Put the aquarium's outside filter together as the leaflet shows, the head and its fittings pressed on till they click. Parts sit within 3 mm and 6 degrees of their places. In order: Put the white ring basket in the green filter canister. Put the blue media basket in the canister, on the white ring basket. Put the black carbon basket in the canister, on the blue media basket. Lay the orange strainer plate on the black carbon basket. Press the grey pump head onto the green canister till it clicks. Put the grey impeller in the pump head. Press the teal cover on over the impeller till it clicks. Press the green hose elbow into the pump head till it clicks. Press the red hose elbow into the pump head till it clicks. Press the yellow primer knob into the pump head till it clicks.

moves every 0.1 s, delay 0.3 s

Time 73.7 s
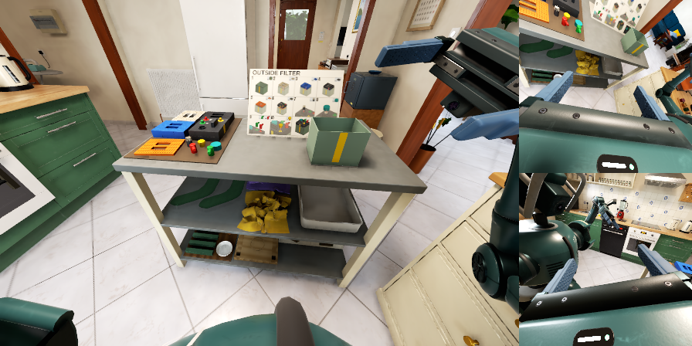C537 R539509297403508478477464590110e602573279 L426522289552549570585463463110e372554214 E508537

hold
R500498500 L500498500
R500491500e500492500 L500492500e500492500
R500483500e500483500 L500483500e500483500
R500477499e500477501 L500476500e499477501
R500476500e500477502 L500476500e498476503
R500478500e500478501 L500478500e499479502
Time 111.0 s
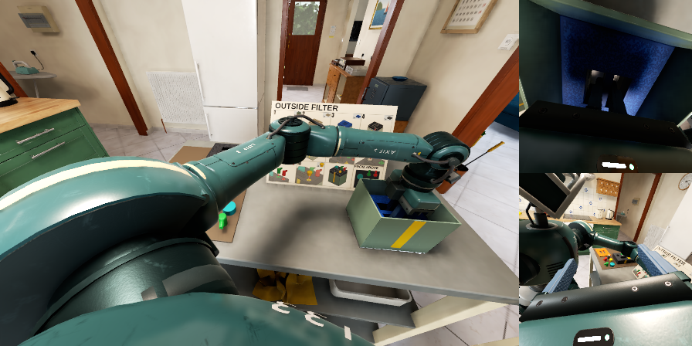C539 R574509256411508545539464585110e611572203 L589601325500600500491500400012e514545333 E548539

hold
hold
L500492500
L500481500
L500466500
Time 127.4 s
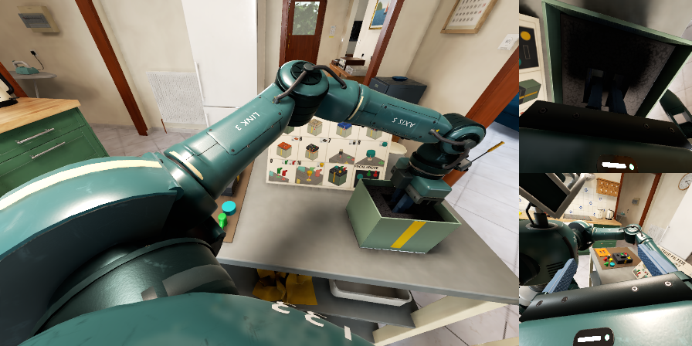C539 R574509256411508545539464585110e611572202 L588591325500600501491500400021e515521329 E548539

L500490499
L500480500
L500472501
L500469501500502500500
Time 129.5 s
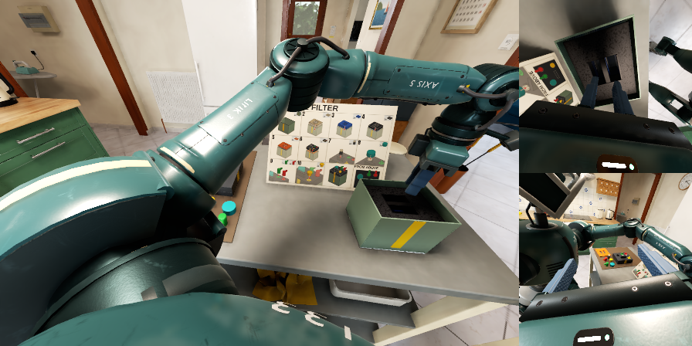C539 R574509256411508545539464585110e611572202 L588571325500600500444500417027e513514328 E548539

B508476530
B509472534
B511469538
B512467542
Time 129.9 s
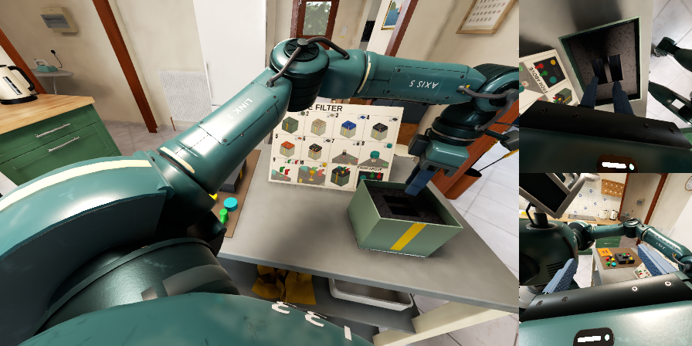C539 R574509256411508545539464585110e613572203 L588571325500600500444500417027e513514327 E548539

B512466544
B512464546
B513463547
B513462547
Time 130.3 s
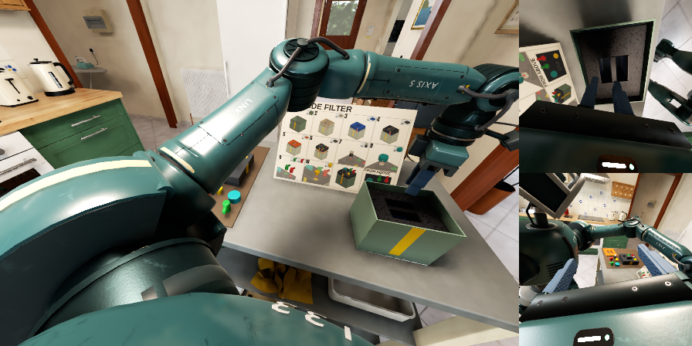C539 R574509256411508545539464585110e611572203 L588571325500600500444500417027e513514328 E548539

B513463546
B513464545
B512466544
B511467541
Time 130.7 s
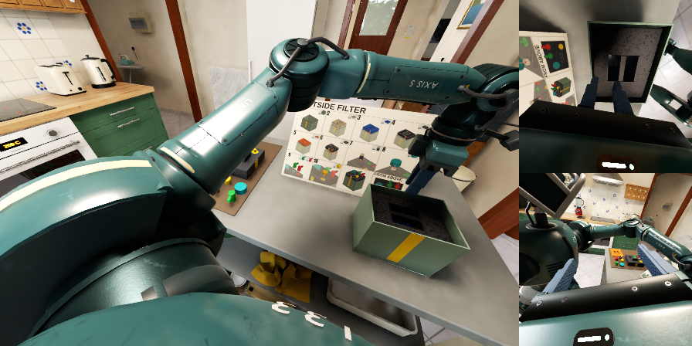C539 R574509256411508545539464585110e611572203 L588571325500600500444500417027e513514328 E548539

B510470537
B509473534
B508477529
B507481524
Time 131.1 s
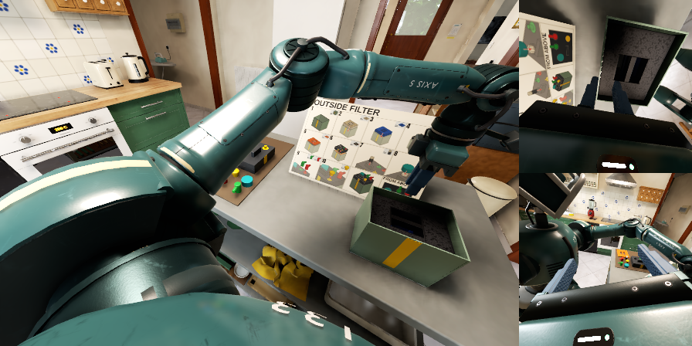C539 R574509256411508545539464585110e613572203 L588571325500600500444500417027e513514327 E548539

B505485519
B503490513
B502494507
hold
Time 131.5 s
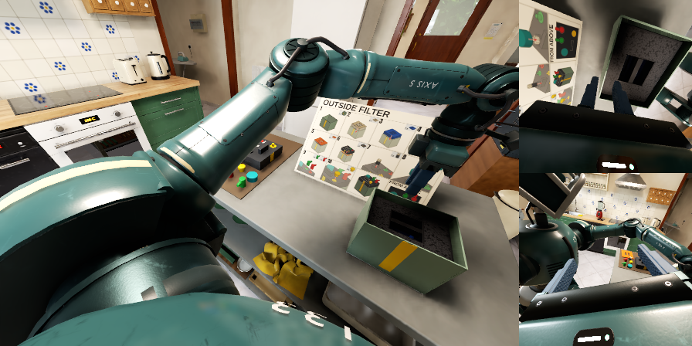C539 R574509256411507545539464585110e611572203 L588571325500600500444500417027e513514328 E548539

hold
hold
hold
hold
